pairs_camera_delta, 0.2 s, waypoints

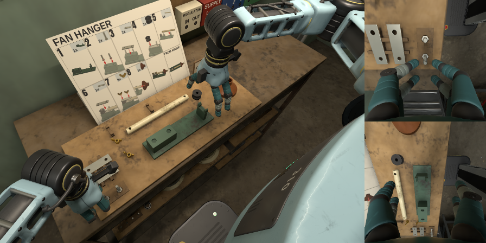R 77 -79 610, -5 54 84, 62 67 -39, 112, tips 19 -66 131, 19 66 131, -19 66 131, -19 -66 131. L -226 205 525, -5 54 84, 61 68 -41, 23, tips 19 20 131, 19 -20 131, -19 -20 131, -19 20 131. Base. Camera 625, 5 -54 -84

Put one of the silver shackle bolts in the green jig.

R: position x=+0 y=+0 z=+0 thumb thumb_x=+0 thumb_y=+0 thumb_z=+0 index index_x=+0 index_y=+0 index_z=+0 middle middle_x=+0 middle_y=+0 middle_z=+0 ring ring_x=+0 ring_y=+0 ring_z=+0 | L: position x=-1 y=+6 z=+9 rotation rx=+0.0 ry=+0.1 rz=+0.2 grip=+1 thumb thumb_x=+0 thumb_y=+1 thumb_z=+0 index index_x=+0 index_y=+0 index_z=+0 middle middle_x=+0 middle_y=+0 middle_z=+0 ring ring_x=+0 ring_y=+0 ring_z=+0 | base forward=+0 left=+0 turn_left=+0.0
